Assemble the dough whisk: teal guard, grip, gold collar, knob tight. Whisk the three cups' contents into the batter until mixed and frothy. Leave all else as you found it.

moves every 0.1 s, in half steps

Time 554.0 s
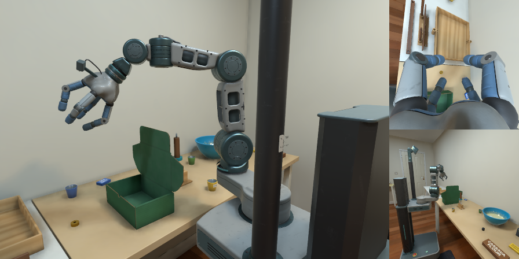C511 R410522417431571485479500598064t500458658i542500657m500542658r459500658e531486446

R502502507 B515500569
B513500561
R503502506 B511500552
B509500543
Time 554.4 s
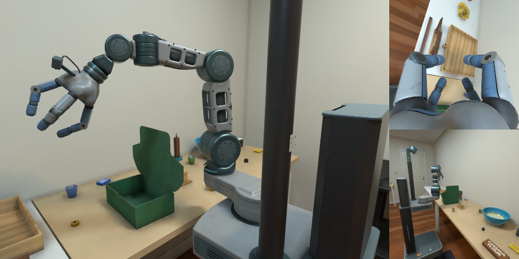C511 R405522394435571474462500593064t500458658i542500657m500542658r459500658e519486443

B507500531
R503500506 B505500519
B502500509
R502502507
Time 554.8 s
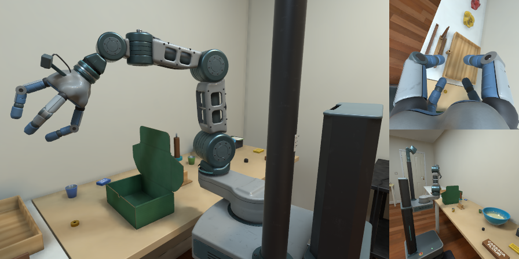C511 R405522385437571469456500590064t500458658i542500657m500542658r459500658e515486442

R503502506
hold
hold
hold
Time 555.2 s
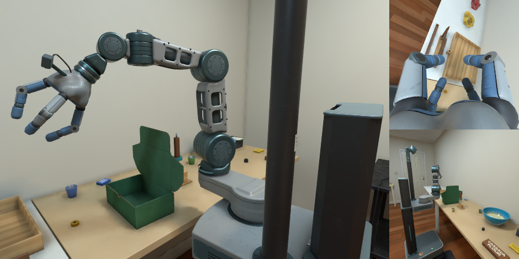C511 R405522386437571469456500590064t500458658i542500657m500542658r459500658e516486442

hold
hold
R508526515498504496500t500505500i495500500m500495500r506500500
R513552533495510490500
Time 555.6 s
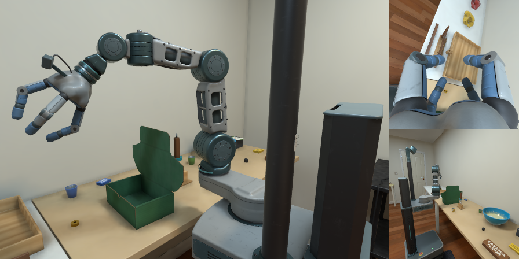C511 R405524387437572470457500590063t500459658i541500657m500541658r460500658e516486442

R517578556491520483500t500505500m500495500r506500500
R519596574486526477500t500505500i495500500m500495500r504500500
R521606584486534471500t500501500i499500500m500498500r502500499
R517608591484542467500t500505498i492500498m500492498r509500497
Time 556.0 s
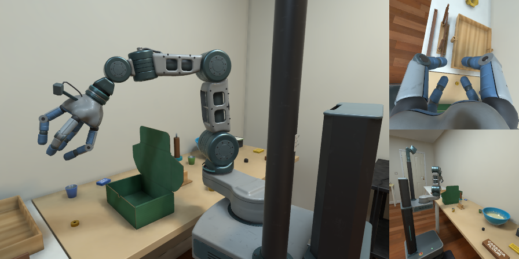C511 R409542400444579475476513596050t500466658i535500657m500535658r466500658e518486446

R513608593484548464500t500501500i498500500m500498500r501500500
R506608595484552461500t500504499i495500499m500495499r505500499
R494608592487556458500t500507498i491500497m500491497r509500497
R481608589491558457500t500499501i501500501m500501501r498500501
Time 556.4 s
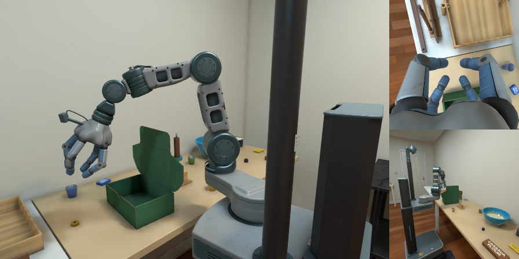C511 R410565419460590483517525595040t500470656i530500656m500529656r472500656e510488446

R467610581495560455500t500497501
R454612574499560456500r493500502
R439614561504560460500
R430612547505558464500
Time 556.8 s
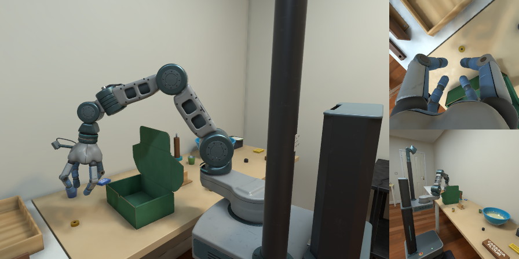C511 R402588434485599494562514577046t500467657i532500657m500532658r468500657e483497445

R436606528507550471500m500501500
R451598515508538480500
R475578504507522490500e420580460
R493556502
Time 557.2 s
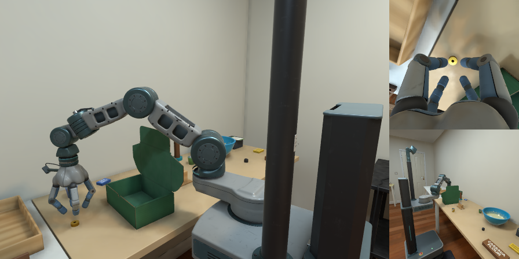C511 R391608438502600500583499556047t500467657i533500658m500533658r467500657e461514441

R503528503
R501510501
hold
hold
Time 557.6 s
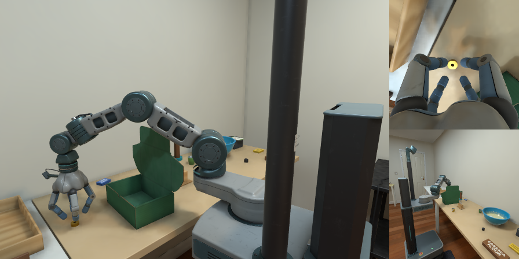C511 R391612438501600501583499556047t500467657i533500658m500533658r467500657e460516441

hold
hold
hold
R504500501
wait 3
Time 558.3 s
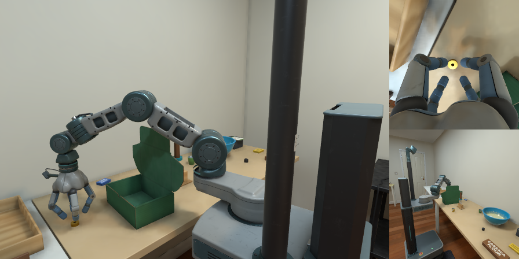C511 R391611438501600501583499556047t500467657i533500658m500533658r467500657e460515441

R506510500
R506522497499500501500
R504532498
R503534500
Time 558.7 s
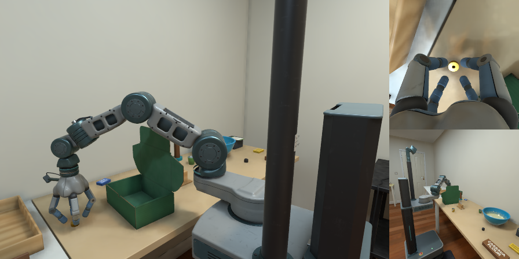C511 R392616438500600500583500556047t500467657i533500658m500533658r467500657e460517441

R503530500
R503522500
R503512503
hold
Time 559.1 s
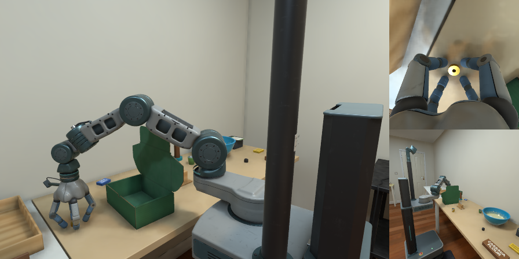C511 R391619437500600500583500556047t500467657i533500658m500533658r467500657e458519441

hold
Rt500504500i495500500m500494500r505500500
hold
Rt500504500i495500500m500494500r505500500
Rt500504500i495500500m500494500r505500500
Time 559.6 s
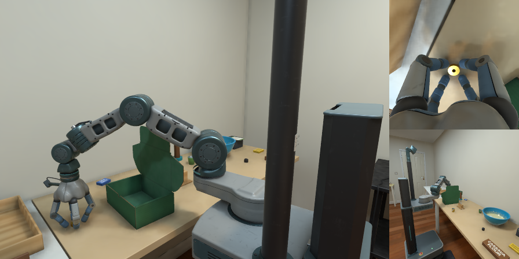C511 R391619437500600500583500556038t500471657i528500658m500528658r472500657e458519441

Rt500504500i495500500m500494500r505500500
Rt500504500i495500500m500494500r505500500
Rt500504500i495500500m500494500r505500500
Rt500504500i495500500m500494500r505500500
